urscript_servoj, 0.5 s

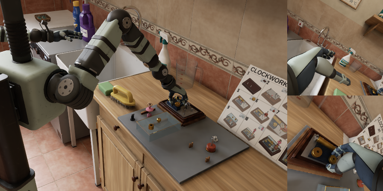R joints 136 4 -18 106 10 0 32, 525 -404 72, -1 0 -100, 67 -75 0, 30, tips 12 18 104, 19 61 105, 6 61 106, -8 34 55. L joints 142 74 28 116 -9 -7 1, 535 202 270, 19 -97 -15, -98 -19 1, 81, tips 13 10 103, 18 -89 104, 3 -89 105, -11 -90 102. Torso joints 738. Base. Camera -514 -808 761, 75 42 -51, 50 -86 3
servoj([2.3657, 0.0678, -0.3214, 1.8421, 0.1762, 0.0029, 0.5639]) # right
rq_move(159) # right
set_thumb([0.012, 0.018, 0.104]) # right
set_index([0.019, 0.061, 0.105]) # right
set_middle([0.006, 0.061, 0.106]) # right
set_ring([-0.008, 0.034, 0.055]) # right
servoj([2.4756, 1.2859, 0.4922, 2.0220, -0.1634, -0.1166, 0.0163]) # left
rq_move(0) # left
set_thumb([0.013, 0.010, 0.103]) # left
set_index([0.018, -0.089, 0.104]) # left
set_middle([0.003, -0.089, 0.105]) # left
set_ring([-0.011, -0.090, 0.102]) # left
set_torso([0.738])
set_base([0.000, 0.000, 0.0000])

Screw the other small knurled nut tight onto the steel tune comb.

servoj([2.3818, 0.3878, -0.5329, 1.6982, -0.5662, -0.0991, -0.5954]) # right
rq_move(157) # right
servoj([2.4738, 1.2845, 0.4924, 2.0203, -0.1650, -0.1169, 0.0171]) # left
set_base([0.000, 0.000, -0.0001])
